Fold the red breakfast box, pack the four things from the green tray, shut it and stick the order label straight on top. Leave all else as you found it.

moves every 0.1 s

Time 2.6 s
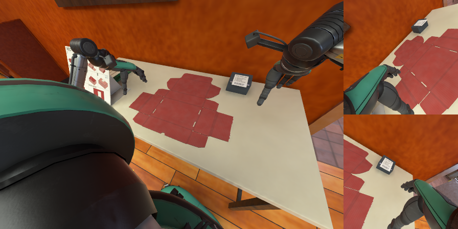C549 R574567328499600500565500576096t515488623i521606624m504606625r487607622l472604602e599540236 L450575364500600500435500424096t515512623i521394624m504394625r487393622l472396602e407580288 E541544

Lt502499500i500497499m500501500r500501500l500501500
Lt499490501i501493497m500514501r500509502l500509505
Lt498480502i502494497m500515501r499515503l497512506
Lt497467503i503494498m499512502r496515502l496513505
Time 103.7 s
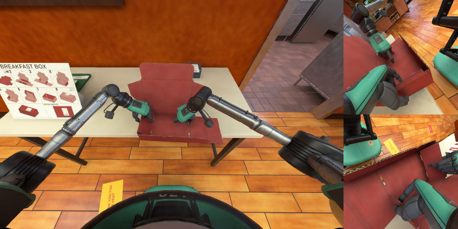C551 R522627342532587538410541483029t519532623i518545623m498606623r490543556l478542551e591575278 L463624338499600502400499501025t515481624i515425626m506456574r490459565l478461559e403581267 E500548

L494510501m500503505r500503504
Lr500503505
hold
hold
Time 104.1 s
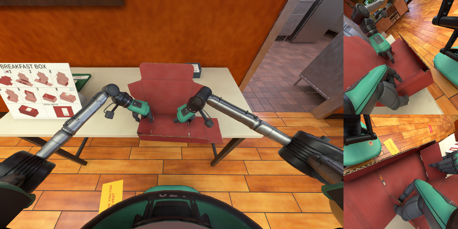C551 R522627342532587538410541483029t519532623i518545623m498606623r490543556l478542551e591575278 L463623338499600503400499501024t515481624i515425626m506458576r490461566l479461560e403581267 E500548

L497506502497499494500t500502500i500498499
L500500502497498488500t500505500i500495499r500501503
L502496503498497484500
L504493503498497484500m500500501
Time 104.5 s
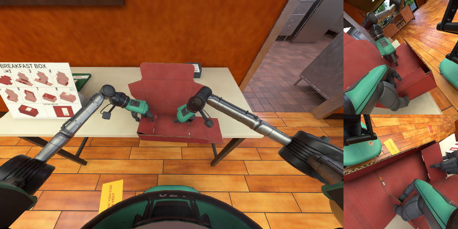C551 R523627342533587538411541483028t519532623i518545623m498605624r490543556l478542551e592575278 L465622338514599501401514498030t515485624i515421625m506458578r490462569l479461560e404582265 E500548

L503493503499498484500m500500499r500499498
L500496503500499484500m500499497r500498497
L497498502500500484500i499501501m500498497
L496499501500500485500
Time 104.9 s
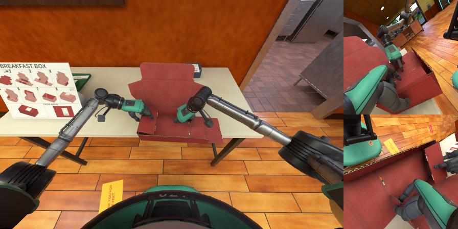C551 R523627342533586538411541483028t519532623i518545623m499605623r490543556l478542551e591575278 L466619338536593501407536498035t516488624i515419625m506457575r490460567l479461560e405585261 E500548

L496499502500500486500t500495500i500504500m500499499r500499499
L497500502500500487500t500489499i501510499m500500497r500500498l500500498
L499503502500500491500t500491499i501507499r500500497
L501507501t499491499i501506499m500500497r500500497l501500497
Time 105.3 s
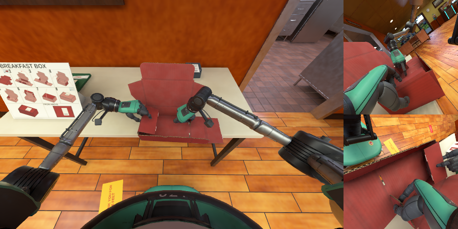C551 R523627342533586538411542483028t519532623i518545623m499605623r490543556l478542551e592575278 L465619338550586502414550498028t516484624i515425625m506457572r490460564l479461558e407587260 E500548

L501508501t499492499i500505499m500500497r500500497
L501510501i500504500m500500497r500500497l501499498
L501512501t499496500i500502500m500500497r500500497l500499498
L502512501t499499500i500501500m500500498r500499498
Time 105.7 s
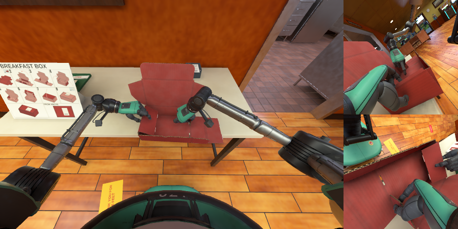C551 R523627342533586538411542483028t519532623i518545623m498605623r490543556l478542551e591575278 L464621339550586502414550498025t515481624i515426625m506455568r490460561l479460555e407588260 E500548

L502512501t499500501i500499500m500501500
L502511501t499501500m500501502r500499501l500500501
Li500498500m500502504
Lr500500502l500501502
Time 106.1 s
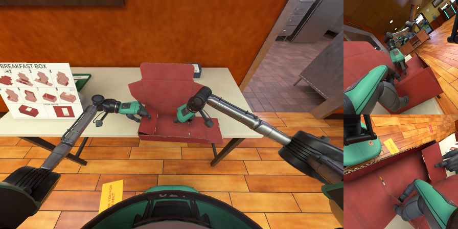C551 R523627342533586538411541483028t519532623i518545623m498605623r490543556l478542551e591575278 L464621339550586503414550498028t515483624i515425625m506455566r490459562l479460556e407588260 E500548

Lm500502505r500500502l500501502
hold
Lm500501505r500500502
Lm500501505l500500501
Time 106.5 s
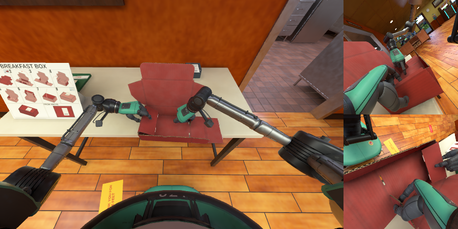C551 R523627342533586538411541483028t519532623i518545623m498605623r490543556l478542551e591575278 L464621339550586503414550498028t515483624i515424625m506455567r490459564l478461557e407588260 E500548

hold
Lm500501505
L502509501t500500501m500500503
L503505500498501501500t500500501m500500502
L503500500498502501500t500501500i500499500m500500501
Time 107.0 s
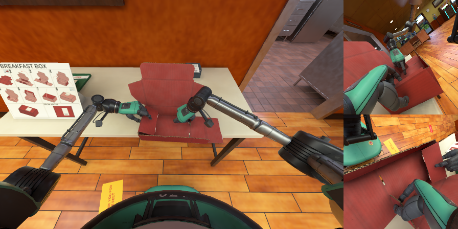C551 R523627342533586538411541483028t519532623i518545623m498605623r490543556l478542551e591575278 L464621339550586503414550498029t515483624i515424625m506455568r490459564l478461558e407588260 E500548

L504494500498503500500t500501499i500498500
L503490498499504500500t500502499i500498500
L501492490500508499500t500502500i500497500
L499495481500512499500t500502500i500496500
